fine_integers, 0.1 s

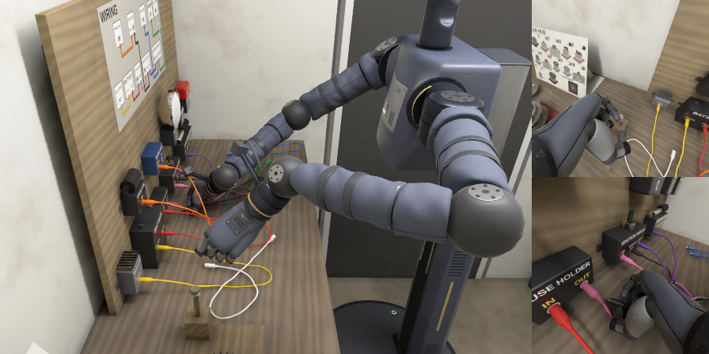R 674 -104 -4, 43 15 -89, 32 -95 -1, 9, tips 18 30 106, 18 64 108, 6 43 74, -10 40 66, -22 39 59. L 521 339 231, 26 -47 -84, -69 -70 17, 10, tips 17 -29 106, 17 -65 108, 7 -43 74, -10 -40 66, -21 -39 59. Base. Camera 417 1005 781, 1 -86 -51, -100 -2 1
67445,-10439,-351,-29359,-4797,-7047,853,1830,3001,10578,1779,6398,10753,578,4311,7390,-950,4015,6564,-2154,3900,5944,52073,33939,23059,25347,-9735,6025,1014,1702,-2908,10647,1741,-6506,10812,658,-4338,7411,-1005,-4038,6577,-2110,-3875,5927,0,0,0

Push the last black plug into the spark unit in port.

67437,-10451,-509,-29383,-4802,-7035,406,1738,3266,10643,1779,5898,10753,567,4321,7412,-952,4028,6568,-2142,3906,5940,52116,33924,23051,25346,-9735,6021,1073,1697,-2902,10647,1733,-6483,10810,656,-4346,7430,-1012,-4041,6511,-2081,-3879,5942,1,0,1
